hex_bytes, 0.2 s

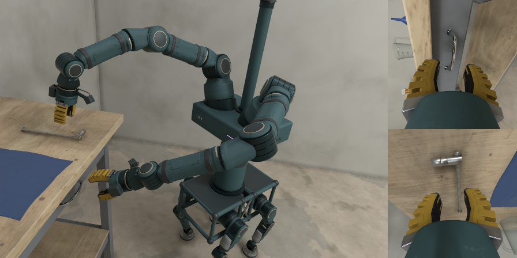R -417 491 910, -20 98 3, -7 1 -100, 44. L -249 635 717, -89 43 15, 42 90 -10, 46. Camera 1474, 5 48 88, 99 -10 0

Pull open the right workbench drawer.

7B286F8808017E887183D7CE8898FA8A97B27987BA
